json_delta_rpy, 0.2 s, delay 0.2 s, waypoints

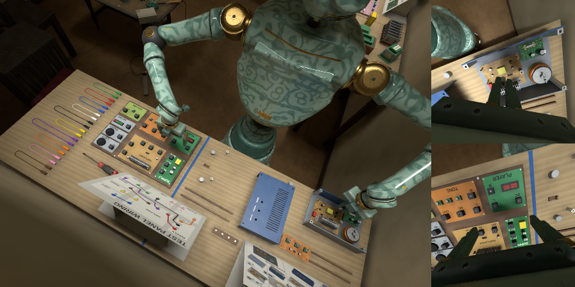R 394 -313 130, 0 1 -100, 0 100 1, 110. L 320 459 128, 0 -1 -100, 55 83 0, 11. Base. Camera 767 -8 1034, -43 -13 -89, -46 88 10

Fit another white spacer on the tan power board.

{"right": {"position": {"x": 0.2, "y": -0.1, "z": 0.2}}, "left": {"position": {"x": -21.1, "y": 50.1, "z": -32.6}, "rotation": {"roll": 0.0, "pitch": 0.2, "yaw": 0.0}, "grip": 0.00}, "base": {"forward": -0.3, "left": 0.0, "turn_left": 0.1}}
